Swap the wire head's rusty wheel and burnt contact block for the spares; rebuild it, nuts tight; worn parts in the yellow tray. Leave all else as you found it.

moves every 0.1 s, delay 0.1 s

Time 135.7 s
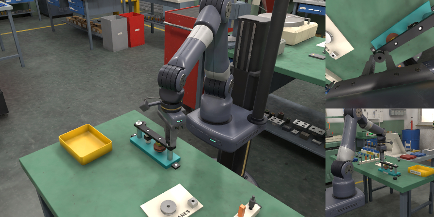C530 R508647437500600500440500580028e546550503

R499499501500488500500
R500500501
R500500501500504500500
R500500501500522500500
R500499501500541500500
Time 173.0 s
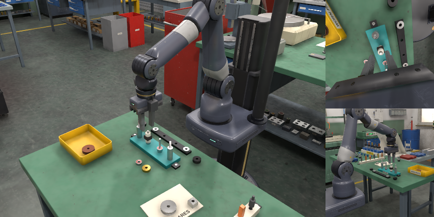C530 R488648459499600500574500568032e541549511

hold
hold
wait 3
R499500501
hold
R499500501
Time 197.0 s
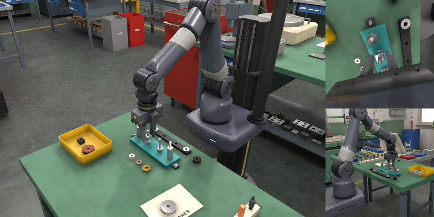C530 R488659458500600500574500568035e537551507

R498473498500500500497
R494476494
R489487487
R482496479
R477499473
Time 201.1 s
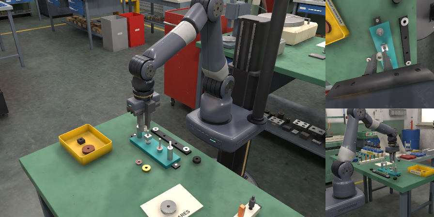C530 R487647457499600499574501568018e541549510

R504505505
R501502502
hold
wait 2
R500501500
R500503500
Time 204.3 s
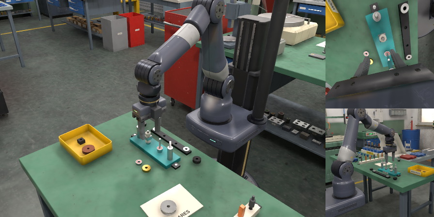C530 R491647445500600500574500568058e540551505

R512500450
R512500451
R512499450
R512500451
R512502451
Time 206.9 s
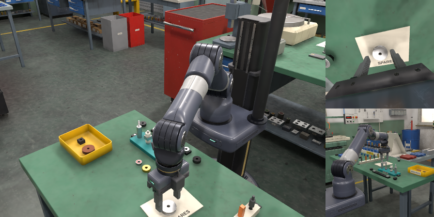C530 R506662386500600500574500568058e535582463

R501509502
R500509501
R500507501
R500504501
hold
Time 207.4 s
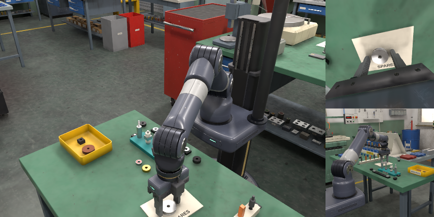C530 R506667386500600500574500568058e535583462

R500500501
R500499502500500500460
R500499502500500500460
R500499501500500500460
R500499501500500500460
R500499501500500500490
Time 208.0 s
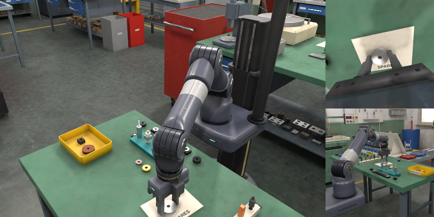C530 R506668386500600500574500568046e535583462

R500499501500500500490
R500499501500500500490
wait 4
R500492502
R500483503
R500470509
R499460518
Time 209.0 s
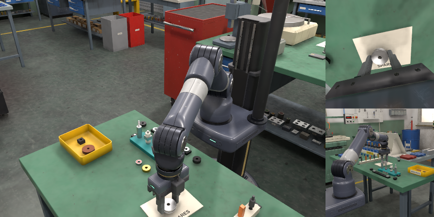C530 R506665386500600501574500568045e535582462

R497459530
R496464541
R495474548
R494481552
R495487554
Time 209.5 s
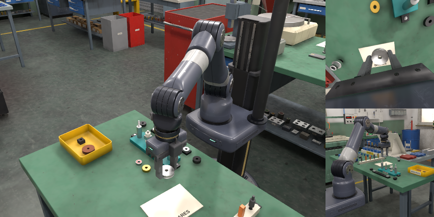C530 R504646403500600500574500568045e538565478

R495491555
R494495555
R494499554
R495504551
R496508545
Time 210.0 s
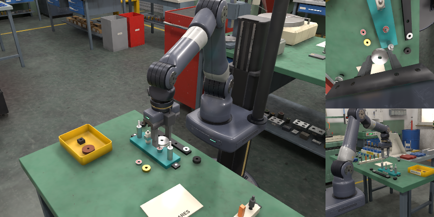C530 R500643436500600500574500568045e543551503

R497511530
R498512514
R499508505
hold
hold
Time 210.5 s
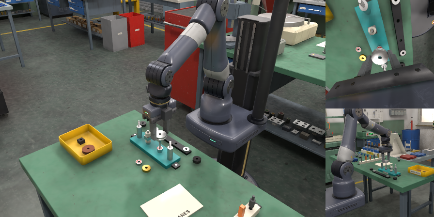C530 R499648447500600501574500568045e544549507

hold
hold
R500499500
R500500499
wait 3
R500500501
R500502502
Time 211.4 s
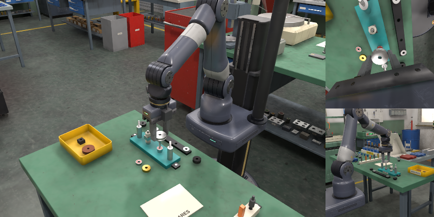C530 R499648446500600501574500568045e544550506

R500503502
R500504501
R500505501
R500505501
R500505501
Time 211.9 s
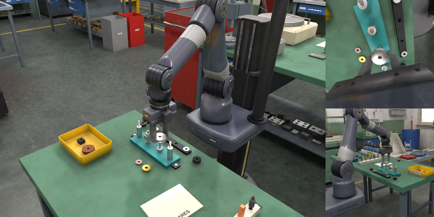C530 R499651447500600501574500568045e543550505

R500505501
R500504501
R500504501
R500505501
R500505500
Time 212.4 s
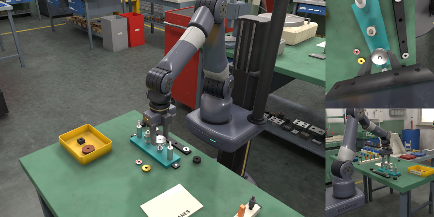C530 R499654447500600501574500568045e542550504

R500504500
R500504501
R500504501
R500505501
R500505501
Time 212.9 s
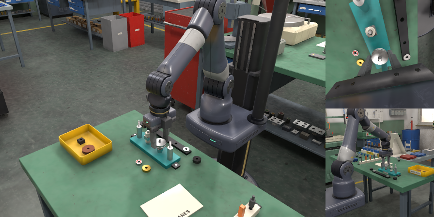C530 R499657447500600501574500568045e541551503

R500505500
R500504500
R500504501
R500503501
hold
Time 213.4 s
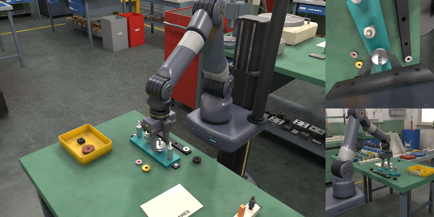C530 R499660447500600501574500568045e540552502

R500500500
hold
hold
R500499501499500500513
hold
hold
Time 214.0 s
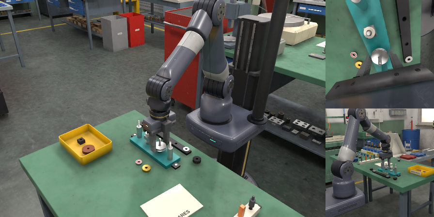C530 R499660447500600500574500568054e540552502

hold
R500497501
R500491501
R499482500500500500476
R498472500
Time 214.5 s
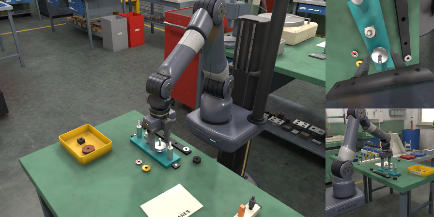C530 R499657447500600500574500568058e541551503

R496472498
R491480495
R483491490
R475497485
R472500482
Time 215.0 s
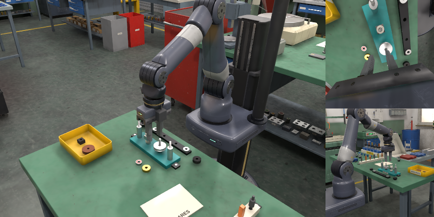C530 R491647442500600500574500568034e539552502

R475501484
R479507487
R486518492
R491528495
R496531498
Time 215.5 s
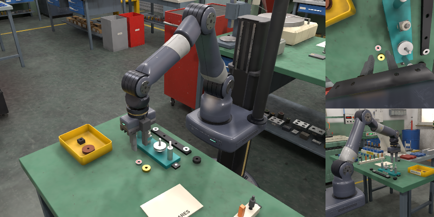C530 R482653435500600500574500568034e532558495

R499527500
R500518500
R500509501
R500503501
hold
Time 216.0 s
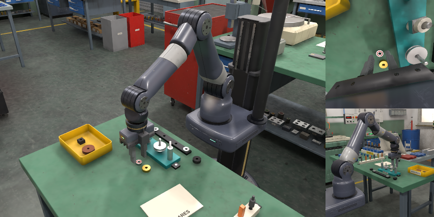C530 R481664435500600500574500568034e528561491

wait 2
R501502501
R500506501
R500508501
R500508500
R500506500
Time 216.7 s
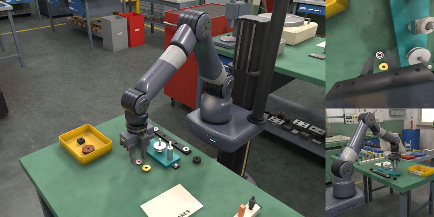C530 R481666435500600500574500568034e527562490

R500504501
hold
hold
R501500501500500500466
hold
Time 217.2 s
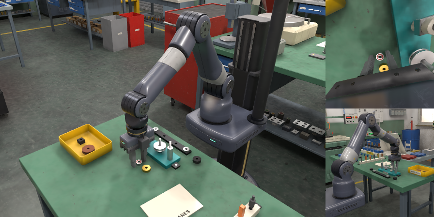C530 R481668435500600500574500568034e526563489

hold
hold
hold
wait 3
R500493501
R501484501
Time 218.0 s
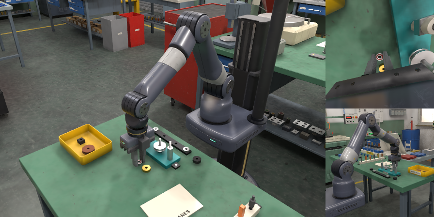C530 R481669435500600500574500568020e526563489

R503471503
R507461505
R517460511
R526464517
R533475521
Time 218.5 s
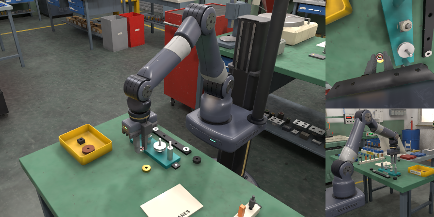C530 R484653437500600500574500568020e533557496

R534490522
R525500517
R514505510
R505505504
hold
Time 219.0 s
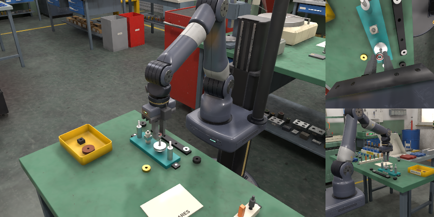C530 R498648446500600500574500568020e544549506

hold
hold
R500501501
R500503501
R500504500
R500505500
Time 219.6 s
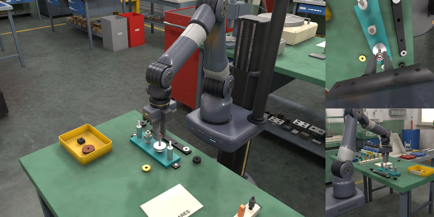C530 R499649446500600500574500568020e543550506

R500505501
R500505501
R500506501
R500508501
R500510501
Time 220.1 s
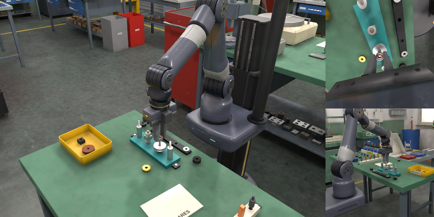C530 R499651446500600500574500568020e543550505

R500508501
R500509500
R500509500
R500508500
R500508500
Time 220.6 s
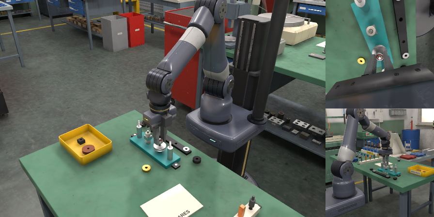C530 R499654446500600500574500568020e542551504

R500508500
R500509500
R500509500
R500508500
R500506500
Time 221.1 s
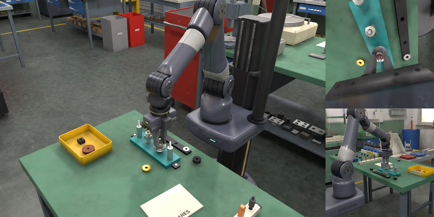C530 R499657446500600500574500568021e541551503

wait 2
R500504500
R500506500
R500508500
R500510500
R500512500
hold
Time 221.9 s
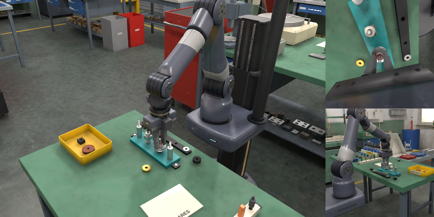C530 R499658446500600500574500568021e541551502

hold
R499500500
hold
hold
hold
R500500501
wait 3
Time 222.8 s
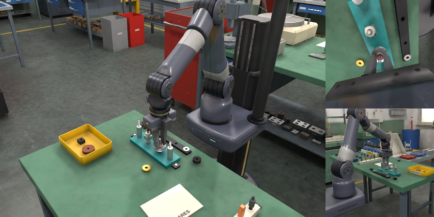C530 R499658446500600500574500568021e541551503

R500500501500500500514
hold
hold
hold
R500500500500500500508
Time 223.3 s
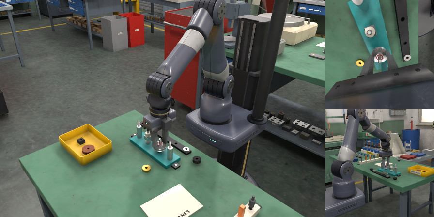C530 R499658446500600500574500568035e541551503

hold
R500496500
R499483499
R498472497
R496476493
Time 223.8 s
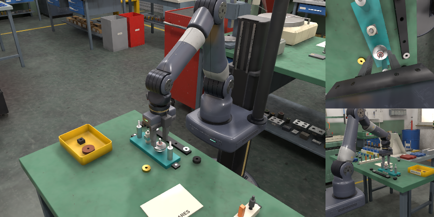C530 R498653446500600500574500568043e542551504

R492486487
R487494478
R483498471
R483500471
R486503476
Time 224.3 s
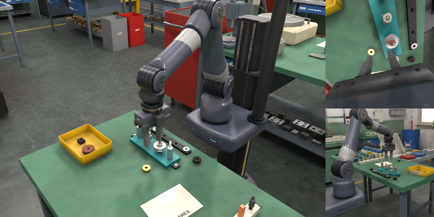C530 R492647434500600501574500568043e538554499

R489513483
R493524489
R496529495
R499529498
R500522500
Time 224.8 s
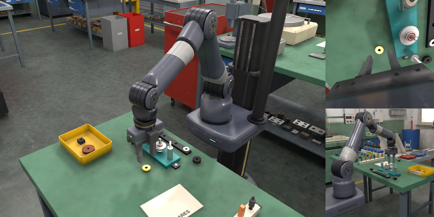C530 R488658427500600501574499568043e532560489

R500513501
R500505501
hold
hold
R500503501
R499507501
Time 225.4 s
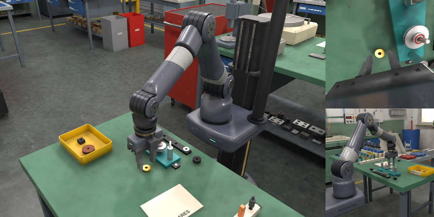C530 R488663427500600500574500568043e531562487

R499509501
R500509501
R501507501
R500504501
R500501501
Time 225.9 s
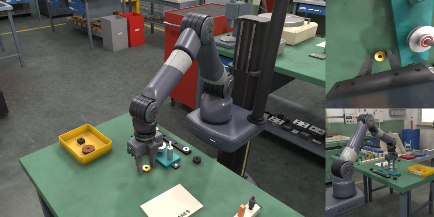C530 R488668427500600500574500568043e529564485

hold
R500499501500500501460
R500499501500500501460
R501499501500500500460
hold
